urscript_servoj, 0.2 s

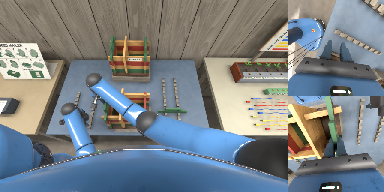R joints -51 38 59 0 -97 51, 439 233 242, 0 1 -100, 0 100 1, 13. L joints 32 -6 100 0 -93 -107, 346 385 117, 0 0 -100, 96 27 0, 29. Torso joints 840. Base. Head 0 62. Camera 94 0 967, 47 0 -88, 0 -100 0
servoj([-0.8924, 0.6678, 1.0294, 0.0073, -1.6914, 0.8953]) # right
rq_move(219) # right
servoj([0.5645, -0.1130, 1.7403, -0.0034, -1.6272, -1.8670]) # left
rq_move(177) # left
set_torso([0.840])
set_base([0.000, 0.000, 0.0000])
set_head([0.0011, 1.0822])

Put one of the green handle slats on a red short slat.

servoj([-0.8940, 0.6671, 1.0299, 0.0069, -1.6920, 0.8963]) # right
rq_move(178) # right
set_base([0.000, 0.000, -0.0002])
